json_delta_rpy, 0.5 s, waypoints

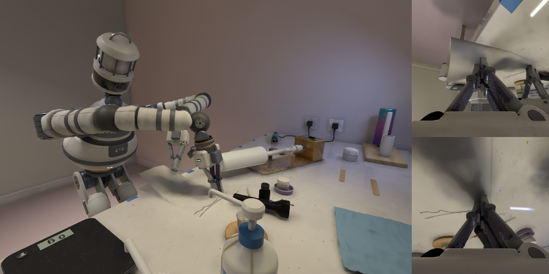R 596 47 20, 22 12 -97, 5 99 13, 0. L 408 38 55, 30 -50 -81, 86 51 1, 0. Camera 915 -441 337, -58 78 -23, 80 60 1

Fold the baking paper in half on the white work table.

{"right": {"position": {"x": 0.4, "y": 0.0, "z": -1.9}, "rotation": {"roll": -0.1, "pitch": 0.0, "yaw": 0.0}}, "left": {"position": {"x": -4.6, "y": 9.7, "z": -31.4}, "rotation": {"roll": 0.0, "pitch": 0.4, "yaw": -0.2}}}
